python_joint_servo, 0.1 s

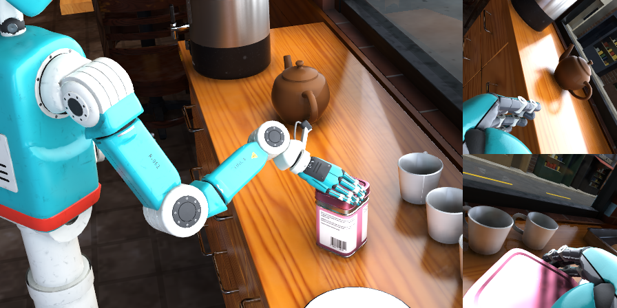R joints 6 22 18 98 -22 -74 93, 329 -402 117, 50 -19 -84, -15 -98 14, 63, tips 10 -13 78, 13 74 80, 2 75 80, -9 74 78, -20 83 54. L joints -27 1 -20 119 16 -13 88, 279 2 140, 55 -83 8, -77 -47 43, 63, tips 10 8 81, 14 -69 82, 3 -70 83, -8 -70 80, -19 -69 68. Torso joints 464. Camera -611 -863 808, 69 51 -51, 56 -82 -7
right.servo_j([0.107, 0.387, 0.306, 1.719, -0.379, -1.294, 1.627])
right.gripper.move(0.063)
right.move_thumb(0.010, -0.013, 0.078)
right.move_index(0.013, 0.074, 0.080)
right.move_middle(0.002, 0.075, 0.080)
right.move_ring(-0.009, 0.074, 0.078)
right.move_little(-0.020, 0.083, 0.054)
left.servo_j([-0.468, 0.019, -0.343, 2.071, 0.281, -0.226, 1.541])
left.gripper.move(0.063)
left.move_thumb(0.010, 0.008, 0.081)
left.move_index(0.014, -0.069, 0.082)
left.move_middle(0.003, -0.070, 0.083)
left.move_ring(-0.008, -0.070, 0.080)
left.move_little(-0.019, -0.069, 0.068)
torso.move(0.464)

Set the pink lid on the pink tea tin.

right.servo_j([0.119, 0.388, 0.312, 1.691, -0.348, -1.300, 1.610])
right.move_thumb(0.010, 0.000, 0.082)
right.move_index(0.013, 0.070, 0.081)
right.move_middle(0.002, 0.070, 0.081)
right.move_ring(-0.008, 0.068, 0.080)
left.servo_j([-0.468, 0.021, -0.343, 2.072, 0.282, -0.225, 1.542])
